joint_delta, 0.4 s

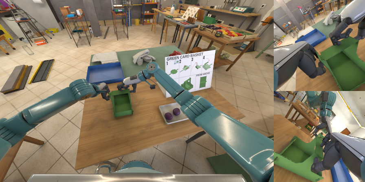R joints 61 2 -44 56 87 -72 -66, 523 72 950, -4 34 -94, -10 93 34, 29, tips 15 16 107, 16 77 108, 6 43 75. L joints 47 46 -54 119 30 -77 77, 500 175 938, 6 -27 -96, -98 -21 0, 7, tips 17 -31 106, 18 -63 108, 6 -44 75. Torso joints 335. Base. Head 0 48. Camera 137 0 1389, 67 0 -74, 0 -100 0

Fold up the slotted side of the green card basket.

R500499500499500501500498t501501499i500500500m500500499 L507477494492491486503499t501500500i500501500m499500500 B500500500 E500499
